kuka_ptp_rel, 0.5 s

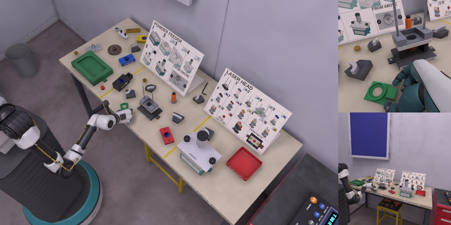R joints -5 22 104 8 -44 75, 499 -333 17, 52 45 -72, 65 -76 0, 21, tips 15 21 124, 15 72 125, 6 43 74, -10 40 66, -22 39 59. Torso joints 390. Base. Camera -230 -1054 1503, 48 27 -84, 49 -87 0

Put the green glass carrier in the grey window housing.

PTP_REL {A1 0.40, A2 -0.25, A3 -0.75, A4 0.05, A5 0.33, A6 -0.36}
GRIP(17.8)
SET_thumb({thumb_x 0.0, thumb_y 4.9, thumb_z 0.2})
SET_index({index_x 0.4, index_y -4.0, index_z -0.1})
